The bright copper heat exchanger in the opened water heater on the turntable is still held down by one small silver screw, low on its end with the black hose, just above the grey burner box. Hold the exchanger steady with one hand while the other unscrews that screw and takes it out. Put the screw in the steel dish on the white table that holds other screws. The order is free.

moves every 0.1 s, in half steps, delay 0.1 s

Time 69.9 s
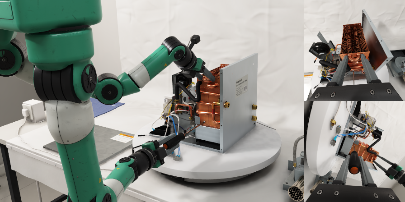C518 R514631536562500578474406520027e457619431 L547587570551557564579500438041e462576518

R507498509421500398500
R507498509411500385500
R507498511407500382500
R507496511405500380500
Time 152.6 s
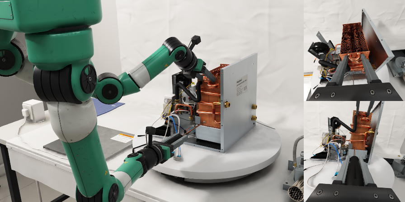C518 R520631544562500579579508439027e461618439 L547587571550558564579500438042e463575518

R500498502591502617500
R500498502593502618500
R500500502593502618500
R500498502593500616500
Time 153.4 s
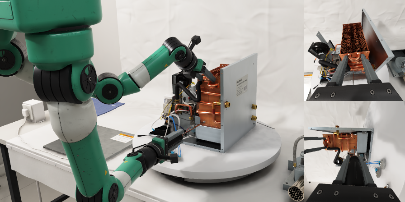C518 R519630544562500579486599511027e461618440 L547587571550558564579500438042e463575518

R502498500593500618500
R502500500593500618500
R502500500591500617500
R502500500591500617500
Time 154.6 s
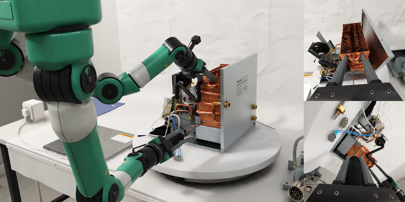C518 R520630544562500578457416534027e461618440 L547587571550558564579500438042e463575518

R507498509498500498500
R503500506471500464500
R501500506443500428500
R501498506421500400500
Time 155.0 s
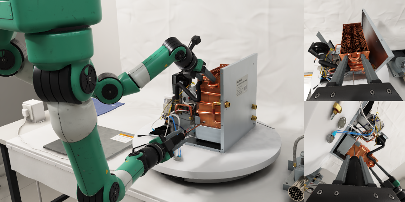C518 R521630545562500578457416534027e461618441 L547587571550558564579500438042e463575519

R501498506411500387500
R501498506407500384500
R501498506407500382500
R501498506407500382500
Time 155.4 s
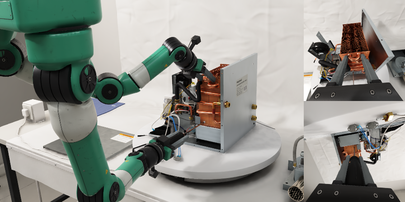C518 R521630545562500578422485561027e461618441 L547587571550558564579500438042e463575519

R501500506407498382500
R501500506405498382500
R501500506405498380500
R501500506407500380500
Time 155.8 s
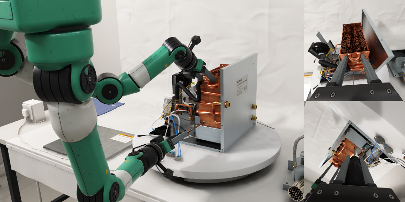C518 R521630545562500579439563548027e461618441 L547587571550558564579500438042e463575519

R501500506407498380500
R501500506407500382500
R501500506407498382500
R501500506407498382500
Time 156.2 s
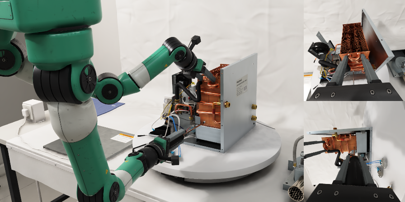C518 R520631545562500578496600503027e461618441 L547587571550558564579500438042e463575519

R501500506405498382500
R503500506405498382500
R503500506405498382500
R503500505407498382500
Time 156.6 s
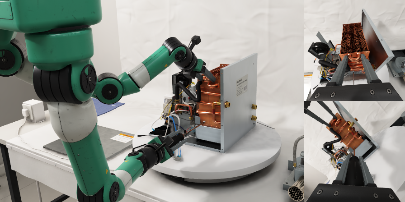C518 R520631545562500578555571456027e461618441 L547587571550558564579500438042e463575519

R503500505407498382500
R503500505407498382500
R503500505405498382500
R503498505405498382500
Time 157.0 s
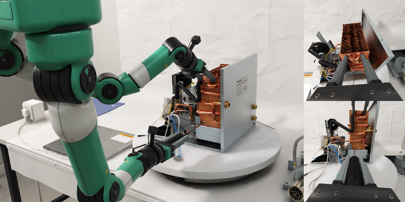C518 R521631545562500578578497438027e461618441 L547587571550558564579500438042e463575519

R503498505405498382500
R503498505407498382500
R503498506407498382500
R503498506407498382500
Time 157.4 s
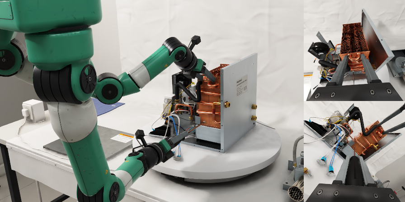C518 R521631545562500578551424460027e461618441 L547587571550558564579500438042e463575519

R503498506411498387500
R503498506434498418500
R501500506462498452500
hold
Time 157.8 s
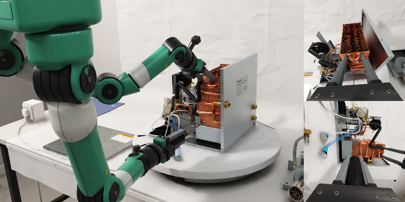C518 R521630544562500578498400501027e461618441 L547587571550558564579500438042e463575519

R501500506
hold
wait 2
R498500502
R494500497503498506500
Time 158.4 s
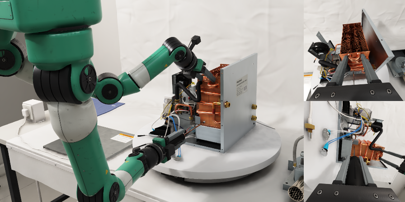C518 R521630544562500578494400504027e461618441 L547587571550558564579500438042e463575519

R493500495527498536500
R495500495557500572500
R496500497579500600500
R498502502588500613500
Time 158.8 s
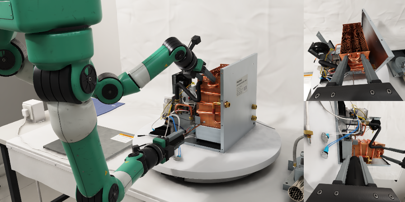C518 R520630544562500579503400498027e461618439 L547587571550558564579500438042e463575519

R500502502591500615500
R500502502591500617500
R500500502593502618500
R498500502593500618500
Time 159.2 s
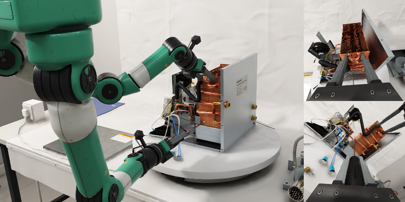C518 R520631544562500579563440451027e461618439 L547587571550558564579500438042e463575518

R498500502593500618500
R500500502591500615500
R500500502591500617500
R500498502591500617500
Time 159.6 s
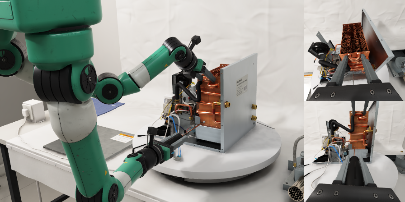C518 R520631544562500579577519440027e461618439 L547587571550558564579500438042e463575518

R499498504593500618500
R500498502593500618500
R500498502591500617500
R500498502591500617500
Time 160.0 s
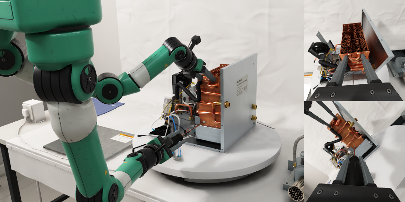C518 R519631544561500579541585468027e461618440 L547587571550558564579500438042e463575518

R500498502591500617500
R500498502591500617500
R500498500591500617500
R502498500593500618500
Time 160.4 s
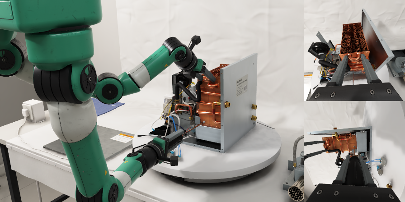C518 R519630544561500579478596517027e461618439 L547587571550558564579500438042e463575518

R502500500593500618500
R502500500593500618500
R502500500591500617500
R502500498591500617500
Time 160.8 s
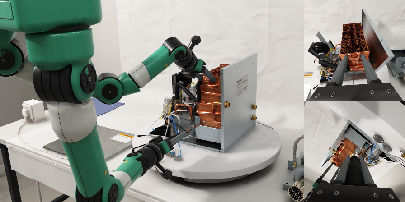C518 R519630544562500579429544555027e461618439 L547587571550558564579500438042e463575518

R502500500591500617500
R502500500591500617500
R502500500593500618500
R502500500588500611500
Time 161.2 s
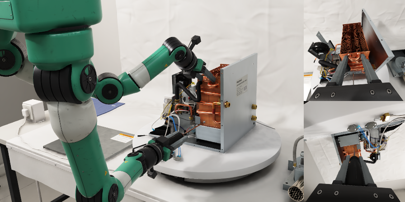C518 R520630544562500579427464558027e461618439 L547587571550558564579500438042e463575518

R504500503564500581500
R505500507536500545500
R507500509
R507500509498500498500
